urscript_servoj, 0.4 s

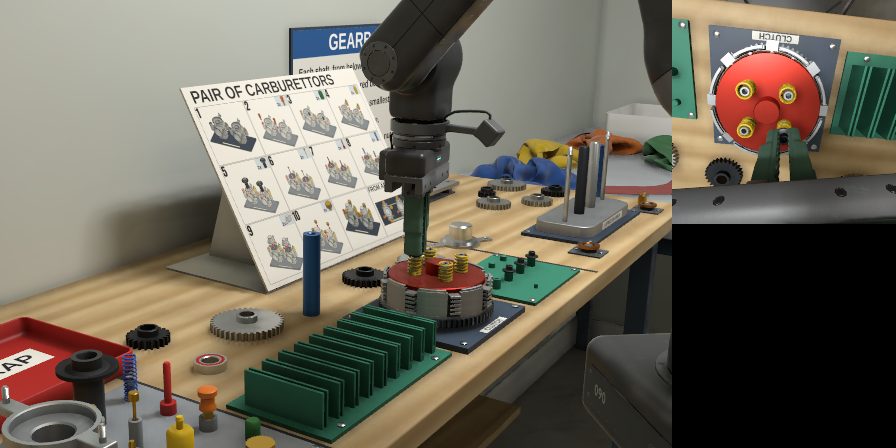R joints 41 32 105 0 43 169, 317 -307 94, 0 0 -100, 50 87 0, 8. Torso joints 499. Base. Camera 544 720 394, -12 -96 -26, -99 12 1
servoj([0.7091, 0.5564, 1.8379, -0.0008, 0.7443, 2.9520])
rq_move(235)
set_torso([0.499])
set_base([0.000, 0.000, 0.0000])

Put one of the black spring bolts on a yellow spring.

servoj([0.7108, 0.5565, 1.8382, 0.0001, 0.7449, 2.9490])
rq_move(201)
set_base([0.000, 0.000, 0.0003])
